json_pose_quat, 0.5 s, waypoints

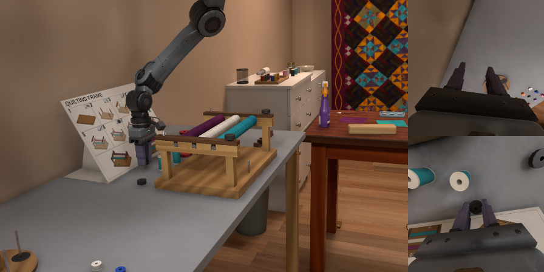R 338 -51 833, 0 0 -100, -52 85 0, 29. L 220 466 992, 0 0 -100, -65 -76 0, 48. Base. Camera -882 490 1262, 81 -53 -26, -56 -83 -6
{"right": {"position": [0.338, -0.051, 0.833], "rotation": [0.003, -0.271, 0.962, 0.001], "gripper": 0.029}, "left": {"position": [0.220, 0.466, 0.992], "rotation": [0.001, -0.939, 0.344, -0.001], "gripper": 0.048}, "base": [0.000, 0.000, 0.000]}

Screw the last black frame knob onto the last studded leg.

{"right": {"position": [0.325, -0.185, 0.986], "rotation": [0.001, -0.271, 0.963, 0.001], "gripper": 0.000}, "left": {"position": [0.218, 0.272, 0.929], "rotation": [0.003, -0.997, 0.083, 0.000], "gripper": 0.045}}
